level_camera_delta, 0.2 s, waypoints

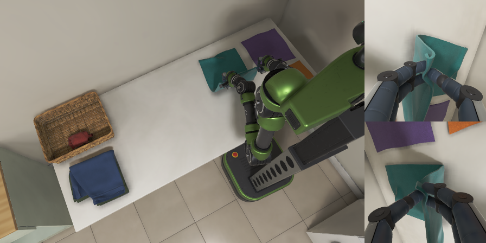R 424 1369 879, -15 91 38, 33 41 -85, 0, tips 0 -11 145, 12 3 146, -12 4 146. L 210 1370 778, -20 91 35, -45 -41 79, 0, tips 0 12 145, 12 -4 146, -12 -5 147. Base. Camera 1560, -3 93 36, 100 3 0

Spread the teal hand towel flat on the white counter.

R513533470494499497500t500530482i500476486m500476486 L513532469495501498500t500469480i500525485m500525485 B500500500
